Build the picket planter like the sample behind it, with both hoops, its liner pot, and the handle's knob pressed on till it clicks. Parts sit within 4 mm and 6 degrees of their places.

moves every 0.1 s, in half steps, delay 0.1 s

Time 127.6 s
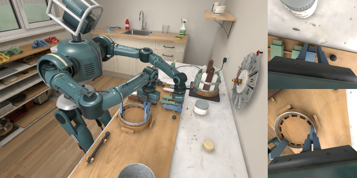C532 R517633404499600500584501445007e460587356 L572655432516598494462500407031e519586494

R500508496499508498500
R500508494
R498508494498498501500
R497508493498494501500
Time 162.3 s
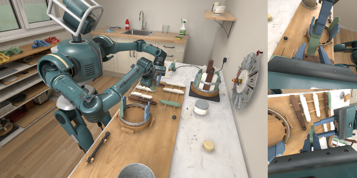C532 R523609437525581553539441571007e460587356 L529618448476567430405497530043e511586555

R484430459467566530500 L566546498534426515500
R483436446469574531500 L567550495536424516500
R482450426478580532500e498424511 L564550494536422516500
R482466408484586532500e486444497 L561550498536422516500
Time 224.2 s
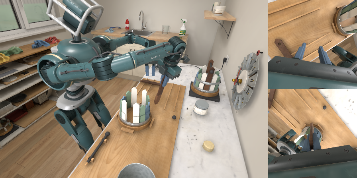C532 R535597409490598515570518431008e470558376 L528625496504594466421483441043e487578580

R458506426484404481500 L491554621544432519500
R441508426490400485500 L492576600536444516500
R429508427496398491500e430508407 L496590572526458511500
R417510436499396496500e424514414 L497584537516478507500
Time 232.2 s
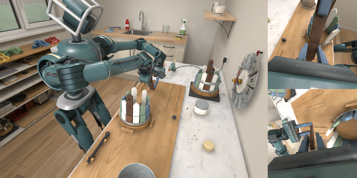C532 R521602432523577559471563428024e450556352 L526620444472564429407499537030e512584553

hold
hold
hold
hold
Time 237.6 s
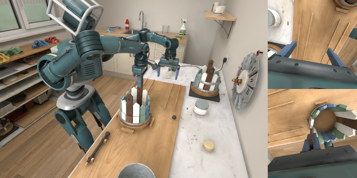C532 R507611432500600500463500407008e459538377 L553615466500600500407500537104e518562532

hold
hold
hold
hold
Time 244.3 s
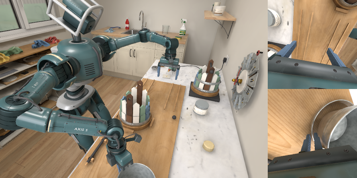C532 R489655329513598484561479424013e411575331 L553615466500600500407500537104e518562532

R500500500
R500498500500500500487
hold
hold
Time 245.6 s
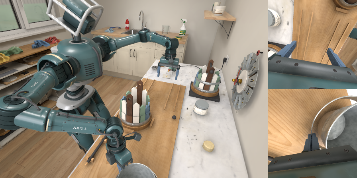C532 R488649330513598484561479424002e408573331 L553615465500600500407500537104e518562532

R495430504
R494428507500498500500e484476502
R495430508501494502500e488476502 L499500498500502500500
R494434524502484506500 L494496485500510500500
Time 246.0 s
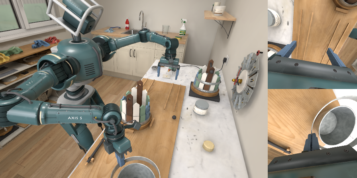C532 R487634331513598484562479424002e405569332 L553615465500600500407500537104e518562532

R491440538503472507500 L490490469499520503500
R491442544505466507500 L485486456499528503500
R490444547505464509500 L484484453497532503500
R491444549505464509500 L482482447497534503500
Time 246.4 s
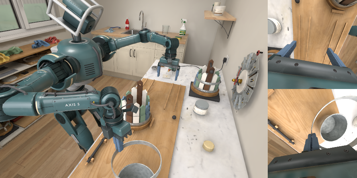C532 R485621339511599489577485438002e405566332 L550613459499600499414499551104e519562526

R491444549504464509500 L483482444497536503500
R490444547504466509500 L482482443499538503500
R489444549505466509500 L480482443499538503500e498486449
R490444557505466507500 L480482443497538503500e497488448
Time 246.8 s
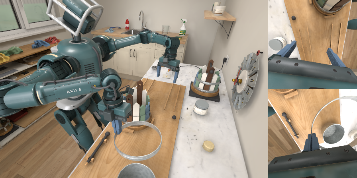C532 R483609349506600495591492460002e407562333 L547609447496600499431498572104e520560515

R489448566505466507500e520466512 L483480444497538503500
R493452580503468507500 L483482444497538503500
R492458591503474507500 L481482445497538503500
R493472599504482505500 L480482443497536503500
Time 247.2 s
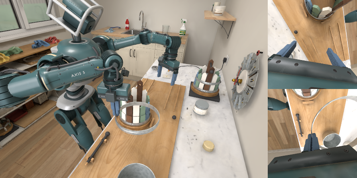C532 R481598364501600498599498483002e413555336 L543605435493600499453498588104e518560504

R495484603503488503500 L481482445499536503500
R498496606e545466523 L480482443499538503500
R499502608e550462530 L481482445497538503500
R499504608e552462535 L476480445496536501500
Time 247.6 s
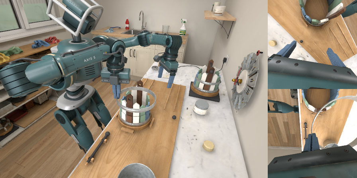C532 R480595386499600500600501490002e423548341 L538601423490599500480498598104e515559490

R500504605e556466538 L471482447496536501500
R500502599e555468541 L454484453499534503500
R500502588e549470543 L443486464499526503500
R499502569 L443490481498516501500
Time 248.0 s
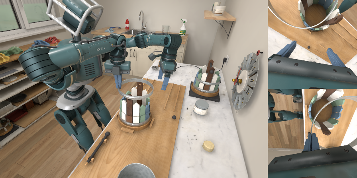C532 R480596408499600500600501490002e435541350 L531597413488599501505499600104e510558480

R499500548 L455496496
R501500523 L477500502
L492500501
R502500499
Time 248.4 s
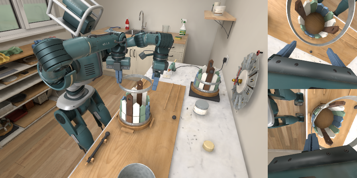C532 R480597417499600500600501490002e438539353 L523596412488599501509500600104e511557482

hold
L500500500
L494500500
R500500500499500498500 L487502501
L484500502
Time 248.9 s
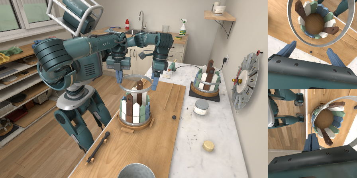C532 R480597416499600500599501490002e438539353 L522596411488599501509500600104e511557483

R502498499499500498500 L484500502
R506498500 L484500502e500492506
R513498499 L483500500
R519498499 L480500499
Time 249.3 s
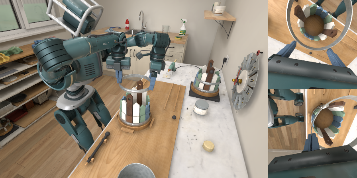C532 R480597416499600500600501491002e439539354 L520596412489599501509500600104e511556484

R523500498500502496516 L476500499
R529500497
R533498498 L474500495
R525498499 L481500496
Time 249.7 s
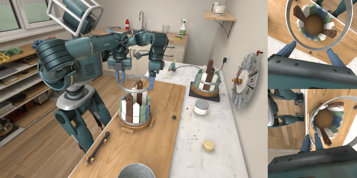C532 R482597416498600500600502491021e440540354 L519596413491600501509500600105e512556485

hold
hold
R519498499502502493507
hold
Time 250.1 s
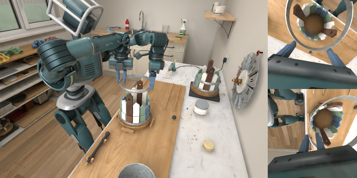C532 R482597416497600500600503490022e440540354 L519596413491600501509500600105e512556485

hold
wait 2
R519502499 L474502493501502508500
R518506497 L473506491
R518512497501500491500 L474514493
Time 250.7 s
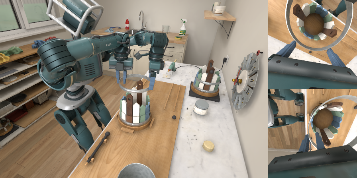C532 R482597416497600500599503490022e440540354 L519597412492600501509500600105e512556485

R518518497 L474520495
R519524499e504504499 L474528495
R519528499e506506498 L474532495
R519534499e508510499 L474538495
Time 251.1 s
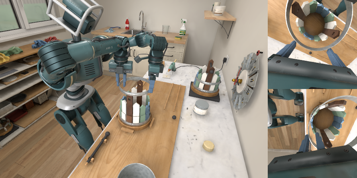C532 R482602416498600500600502491022e441542353 L519602412492600501509500600105e513558485

R519540499e510514498 L477542496
R520540501e510512498 L477544496
R519540499 L474544495
R519538499 L474544495
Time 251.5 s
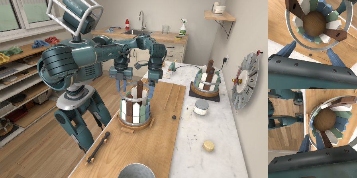C532 R482611416498600500600502491022e443544353 L519611412491600501509500600105e514563486

R519536499 L474540495
R520530501 L475534497
R520524501 L475528497
R519514499 L477518496
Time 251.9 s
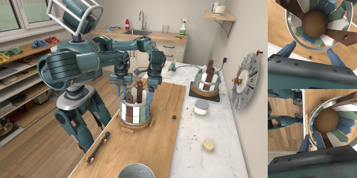C532 R482618416498600500600502491022e445547352 L519617412492600501509500600105e515566486

R522508500
hold
L477510496
R522502500 L477512496
R522510500500502496500 L477522496
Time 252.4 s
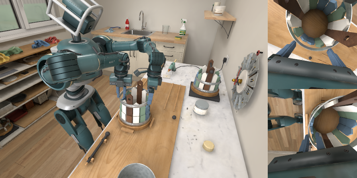C532 R482619416498600500600502491022e445548352 L519617412491600502509499600105e515567486

R522520500501502497500 L480534497500500511500e503516501
R522528500 L480544497501500513500e503520501
R522534500 L480546497
R520536501 L478546498
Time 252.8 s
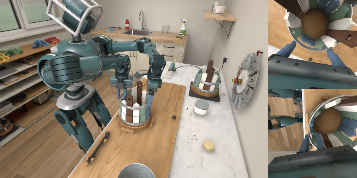C532 R482623416496600500599504490021e447550352 L519623412489599502509499600105e516569486

R521536498e510508505 L479546495
R522536500 L479544495
R520532501 L475540497
R520524501 L477532496
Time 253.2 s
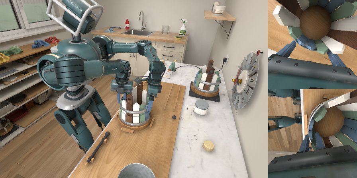C532 R482630416496600500599504490021e449553353 L519630412489599502509499600106e516573486

R520518501 L477526496
R522510500
hold
R521498498 L477504496
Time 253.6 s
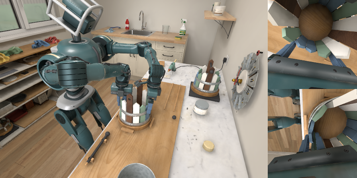C532 R482633416496600500599504490021e450554353 L519633412489599502510499600106e516574486

R521492498 L477500496
hold
hold
R519500499 L477506496
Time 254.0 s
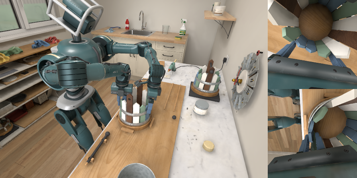C532 R482633416496600500599504490021e450553353 L519632412489599502509499600106e516574486

R519504499 L477508496
R520504501 L477508496
hold
hold
